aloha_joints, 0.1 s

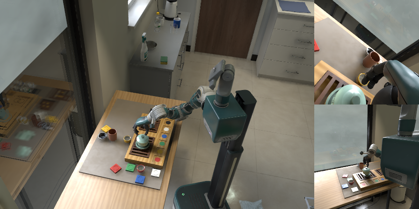R joints 13 30 -17 133 6 -110 50, 447 -202 167, 0 -1 -100, 89 -45 1, 40, tips 15 19 124, 24 74 125, 6 74 125, -10 40 66, -21 39 59. Torso joints 714. Base. Camera 703 1066 1538, -20 -73 -66, -97 23 4
[0.235, 0.515, -0.292, 2.325, 0.102, -1.923, 0.866, 0.42, 0.015, 0.019, 0.124, 0.024, 0.074, 0.125, 0.006, 0.074, 0.125, -0.010, 0.040, 0.066, -0.021, 0.039, 0.059, 0.714, 0.000, 0.000, 0.000]

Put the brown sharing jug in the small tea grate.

[0.300, 0.534, -0.238, 2.198, 0.164, -1.854, 0.807, 0.42, 0.015, 0.019, 0.124, 0.024, 0.074, 0.125, 0.006, 0.074, 0.125, -0.010, 0.040, 0.066, -0.021, 0.039, 0.059, 0.714, 0.000, 0.000, 0.000]
